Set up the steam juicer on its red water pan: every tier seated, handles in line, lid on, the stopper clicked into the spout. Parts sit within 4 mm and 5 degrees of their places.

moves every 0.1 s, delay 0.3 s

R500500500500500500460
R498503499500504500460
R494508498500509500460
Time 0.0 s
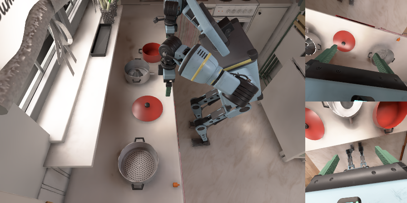C554 R526676486500600499497501600110e548645557 L518665388500600500504500400110e582633351

R491512498500514500460
R490514497500517500463
R489515496500518500500
R489515496500518500500
R489515497500518500500e499500497
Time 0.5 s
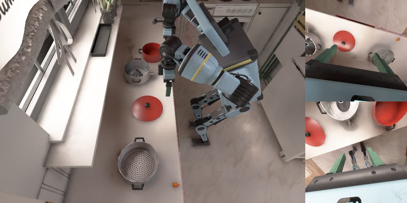C554 R522680485500600499517501599052e547646556 L518665388500600500504500400110e582633351

R489515497500518500500
R489515497500518501500
R489515496500518501500
R490516496500519500500
R490516496500518500500
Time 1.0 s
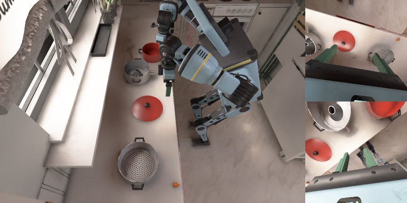C554 R517688483500600499547501589044e546647554 L518665388500600500504500400110e582633351

R489515497500518500500
R489514497500518500500e498500495
R490515497500518500500
R490515496500518501500
R490515497500518501500
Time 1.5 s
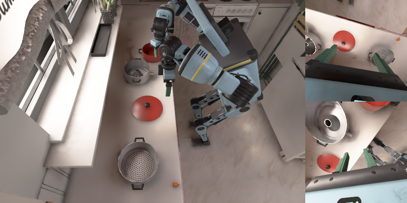C554 R510697481500600499577500564044e543649551 L518665388500600500504500400110e582633351

R490515497500518500500
R489515496499519500500
R489515496500518500500
R490515497500518500500e497502493
R490515497500518501500e498501493
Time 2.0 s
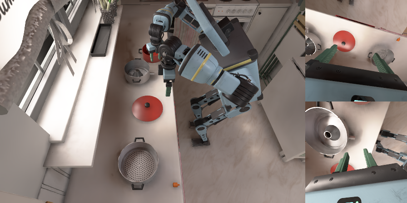C554 R505705479500600499593500537044e541651549 L518665388500600500504500400110e582633351

R490514497500518501500e497502493
R490515497500519500500e496504493
R490515497500518500500
R490515497500517500500
R491512497500515500500
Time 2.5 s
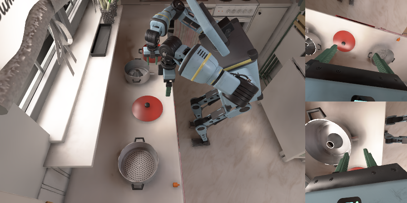C554 R498714478500600499600500498044e538653544 L518665388500600500504500400110e582633351

R493510498500512500500
R496506498500508501500
R498502499
hold
hold
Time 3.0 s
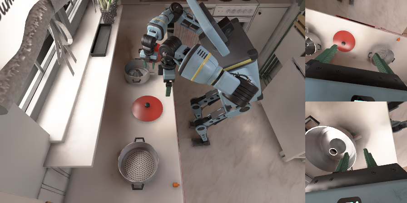C554 R494720476500600500596500473044e537655540 L518665388500600500504500400110e582633351

R500502500
R500511500
R500521501499500499500
R500525501
R500524500
R500522500
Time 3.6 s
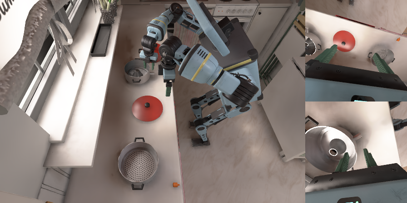C554 R494723476500600499596500472044e536658540 L518665388500600500504500400110e582633351

R500517500e498505498
R501511500
hold
hold
hold
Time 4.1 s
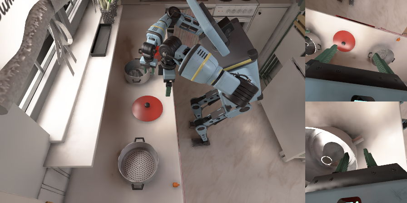C554 R494735476500600499596499472044e534662540 L518665388500600500504500400110e582633351

R500500500500500500460
R500500500500500500460
R500500500500500500461
hold
hold
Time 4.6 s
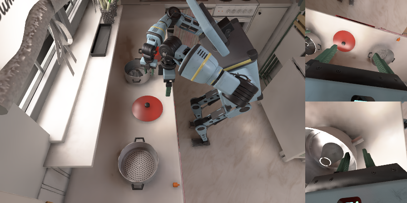C554 R494735476500600499596499472031e534662540 L518665388500600500504500400110e582633352

hold
R500497500
R500485500
R499470500
R499466500
R500470500
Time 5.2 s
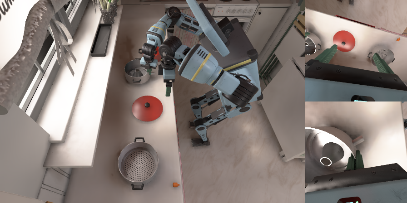C554 R494735476500600499596499472002e534662540 L518665388500600500504500400110e582633352

R499482500
hold
hold
R500499500
R500498502501499502500 L500502498500501500500
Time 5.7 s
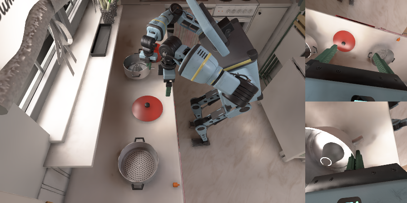C554 R494721476501600498596499472002e536657541 L518665388500600500504500400110e582633352

R501493510501495502500 L496512491500505500500
R502488519500489501500 L491524482500509500500
R502485526500485501500e509493524 L487533475500512500500
R503484532500483501500e511493528 L485538470500515500500
R504484533500483501500e511496529 L485539469500516500500
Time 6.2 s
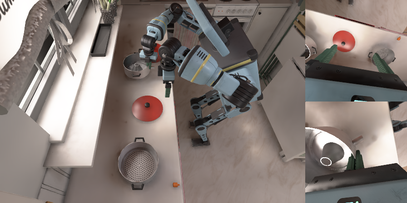C554 R494720478500600499597499476002e537656542 L517667386501600500500500400110e582634350

R504485533500483501500e512499529 L485540469500516500500
R505486534501482501500e513499528 L485541469499516501500
R506487534501482501500e514500528 L485540469499515501500
R506488534500482501500e515502529 L485539469500515500500
R506491535500483501500e515504528 L485539469500516500500
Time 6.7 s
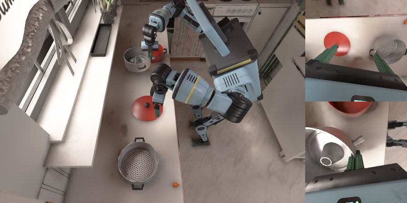C554 R496713495500600498600500508002e542654558 L509687371501600500473500404110e579646341

R506493536500482501500e516505528 L485539469500516500500
R507495535500482501500e517506527 L486537471499514500500
R507497535500483501500e517508526 L489530477499511501500
R506499535499483501500e517509525 L492522483500509501500
R507500535499482501500e518510524 L496511491
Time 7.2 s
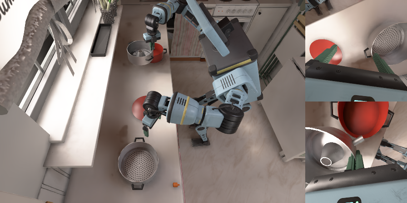C554 R500707514500600499591501542002e550656573 L500709354501600500445501416110e575658336

R506502535500482501500e518512523
R506504535500483501500e517513521
R505505535499483500500e518512520
R505506535499482500500e517513518 L500500500
R504507535499482501500e517514517
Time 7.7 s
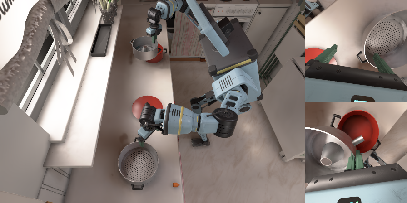C554 R503708534500600499571501571002e560662587 L496720346500600500435500424110e573663335

R503508534499483501500e516513515
R503508532500484501500e515512513
R503507527500486501500e514510511
R502505519499490500500 L500500500
R500502510499495500500
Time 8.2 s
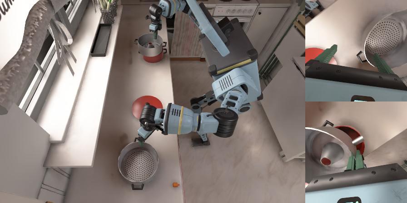C554 R506712555500600499540501592002e571670598 L496719346500600500435500424110e573662335

hold
hold
R500498499498500501500
hold
hold
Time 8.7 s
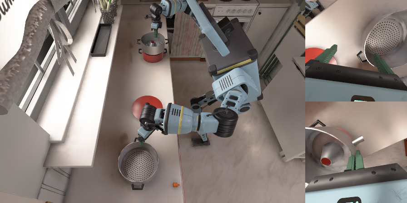C554 R507715563500600499528501596002e574672600 L496719346500600500435500424110e572662335

R500503499
R499507499
R500509499
R500508499
R500504500
